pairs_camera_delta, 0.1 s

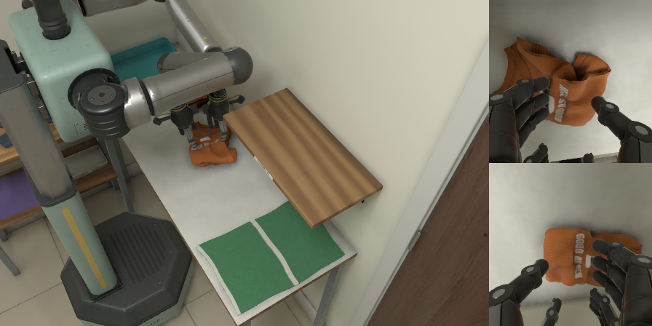R -190 -94 1683, 17 60 78, -31 -72 62, 56, tips 0 -38 145, 23 36 147, 0 36 147, -23 36 147. L -88 -116 1711, 1 66 75, 33 71 -63, 54, tips 0 36 145, 23 -35 147, 0 -35 147, -23 -35 146. Base. Camera 2130, 1 -62 -78

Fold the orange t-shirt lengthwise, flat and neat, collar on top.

R: position x=-6 y=-24 z=-11 rotation rx=-0.4 ry=-0.6 rz=+0.0 grip=+1 thumb thumb_x=+0 thumb_y=+0 thumb_z=+0 index index_x=+0 index_y=+0 index_z=+0 middle middle_x=+0 middle_y=+1 middle_z=+0 ring ring_x=+0 ring_y=+0 ring_z=+0 | L: position x=-2 y=-25 z=-10 rotation rx=+0.2 ry=+0.0 rz=-0.7 grip=+2 thumb thumb_x=+0 thumb_y=+1 thumb_z=+0 index index_x=+0 index_y=+0 index_z=+0 middle middle_x=+0 middle_y=+0 middle_z=+0 ring ring_x=+0 ring_y=+0 ring_z=+0
